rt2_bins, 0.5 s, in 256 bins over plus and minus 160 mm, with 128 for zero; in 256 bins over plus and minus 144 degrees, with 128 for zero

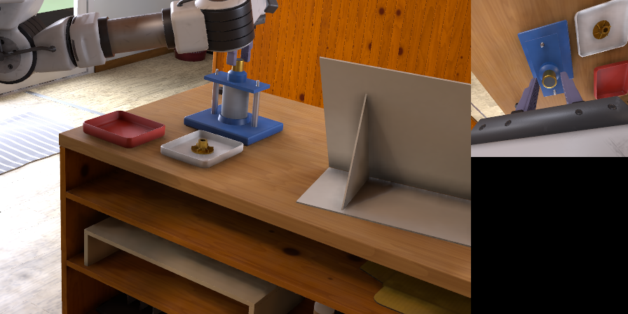R 751 144 165, -1 1 -100, -90 -44 1, 40. Base. Camera -37 -1320 608, 44 81 -38, 89 -45 7

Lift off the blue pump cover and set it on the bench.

0 128 128 120 128 128 128 224 128 128 128
